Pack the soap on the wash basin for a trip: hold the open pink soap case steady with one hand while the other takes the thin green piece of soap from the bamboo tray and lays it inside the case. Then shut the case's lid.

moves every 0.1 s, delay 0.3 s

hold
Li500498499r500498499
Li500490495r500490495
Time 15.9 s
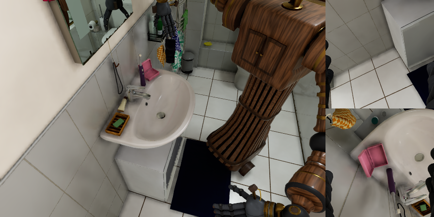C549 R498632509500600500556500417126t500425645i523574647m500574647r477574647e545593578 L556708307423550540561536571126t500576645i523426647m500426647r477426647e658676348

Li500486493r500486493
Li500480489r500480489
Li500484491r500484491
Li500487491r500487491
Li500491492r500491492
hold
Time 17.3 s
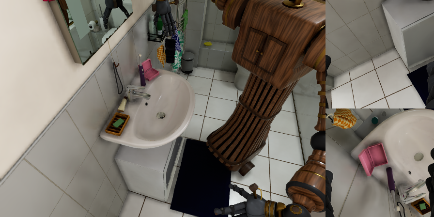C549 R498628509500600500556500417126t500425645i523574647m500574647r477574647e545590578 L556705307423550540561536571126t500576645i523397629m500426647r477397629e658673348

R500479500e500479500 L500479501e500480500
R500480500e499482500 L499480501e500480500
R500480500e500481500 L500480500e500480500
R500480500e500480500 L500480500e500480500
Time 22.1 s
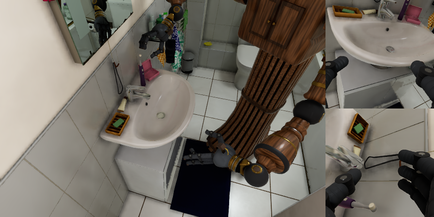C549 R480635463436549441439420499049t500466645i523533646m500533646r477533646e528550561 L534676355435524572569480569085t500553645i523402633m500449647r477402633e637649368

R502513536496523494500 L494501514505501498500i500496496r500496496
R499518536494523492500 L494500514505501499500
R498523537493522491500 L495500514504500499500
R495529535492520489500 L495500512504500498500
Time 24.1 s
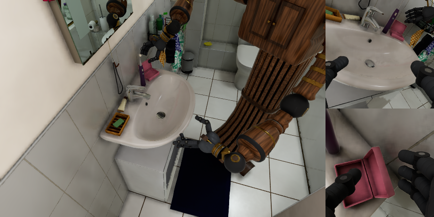C549 R474673505430570485450467580049t500466645i523533646m500533646r477533646e554598582 L526678374439511578569459559085t500553645i523402633m500449647r477402633e628650378

R498501501502497498500
R497502501503495496500t500505500i500495500m500495500r500495500
R496503501504494495500t500502500i500499500m500499500r500499500 Li500496496r500496496
R494504502506492494500t500507499i500497500m500497500r500497500
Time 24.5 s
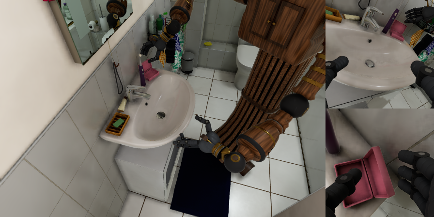C549 R473673505431571485449468580047t500467645i523532647m500531647r477532647e554598582 L526678374439511578569459559085t500553645i523403634m500449647r477403634e628650378

R493506502507490493500t500501500i500499500m500499500r500499500
R494510502506492494500t500505499i500497500m500497500r500497500
R497516501503495496500t500499500i500499500m500499500r500499500 Li500496497r500496497
R500517499502497498500
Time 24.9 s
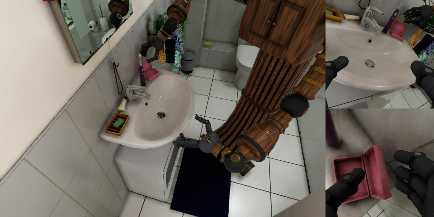C549 R472675506438576484440467573039t500471645i523528646m500528646r477528647e553597581 L526678374439511578569459560085t500553645i523403634m500449647r477403634e628650378

R503514497
R506509495 Li500496496r500496496
R508503493500500500500 Li500496497r500496497
R505503496
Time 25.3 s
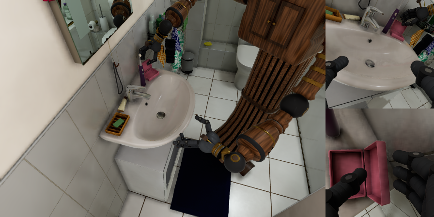C549 R470681506445581483432467565035t500473645i523526646m500526646r477526646e557610578 L526678374439511578569459560085t500553645i523402633m500449647r477402633e628650378

R500509500
R498511502
R498510502
R498507502
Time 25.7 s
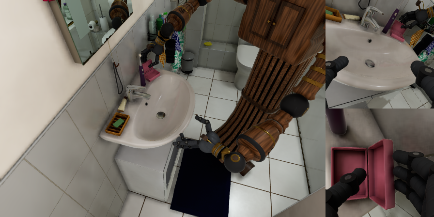C549 R472684504445582483431467564036t500472645i523526646m500526646r477526646e561617576 L526678374439511578569459559085t500553645i523399631m500449647r477399631e628650378

R499505501
hold
R500500501
Rt500501500i500499500m500499500r500499500
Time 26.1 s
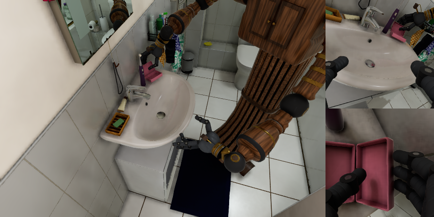C549 R471688505445582483431467565036t500472645i523526646m500526646r477526646e563622574 L526678374439511578569459560085t500553645i523397629m500449647r477397629e628650378

Rt500504500i500495500m500495500r500495500
Rt500499500
Rt500499500i500495500m500495500r500495500
Ri500495500m500495500r500495500
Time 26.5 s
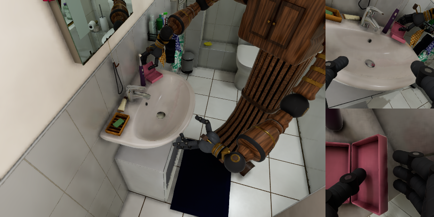C549 R471689505445582483431467565036t500472645i523526646m500526646r477526646e563622574 L526678374439511578569459559085t500553645i523397629m500449647r477397629e628650378

Ri500495500m500495500r500495500
Ri500495500m500495500r500495500
Ri500495500m500495500r500495500
Ri500495500m500495500r500495500
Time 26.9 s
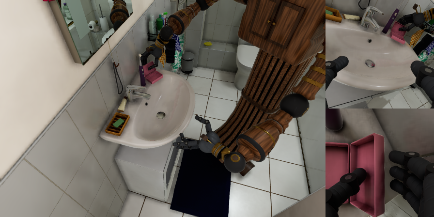C549 R471689505445582483431467565031t500473645i523521646m500521646r477521646e563622574 L526678374439511578569459559085t500553645i523397629m500449647r477397629e628650378

Ri500495500m500495500r500495500
Ri500495500m500495500r500495500
Ri500495500m500495500r500495500
Ri500495500m500495500r500495500
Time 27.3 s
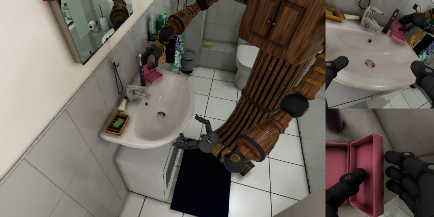C549 R471689505445582483431467565025t500472645i523515647m500515647r477515647e563622574 L526678374439511578569459559085t500553645i523397629m500449647r477397629e628650378

Ri500495500m500495500r500495500
Ri500495500m500495500r500495500
Rt500504499i500498499m500498499r500498499
Rt500511498i500496498m500496498r500497498
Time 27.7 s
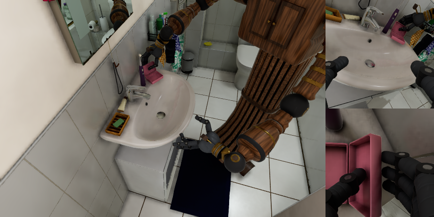C549 R471689505445582483431467565020t500472645i523510647m500510647r477510647e563622574 L526678374439511578569459559085t500553645i523397629m500449647r477397629e628650378

Rt500517495i500494496m500494496r500494496
Ri500493496
Rt500512496i500491496m500494498r500494498
Ri500494498m500493497r500494498
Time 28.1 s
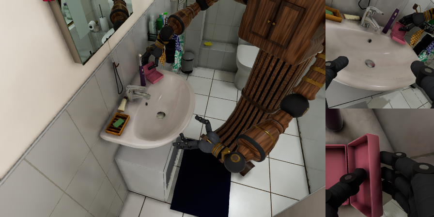C549 R471689505445582483431467565013t500474644i523507647m500505646r477505646e563622574 L526678374439511578569459559085t500553645i523397629m500449647r477397629e628650378

Rt500508498
Ri500495499m500493498r500494498
Rr500494498
R502494499500499500500t500509497i500495498
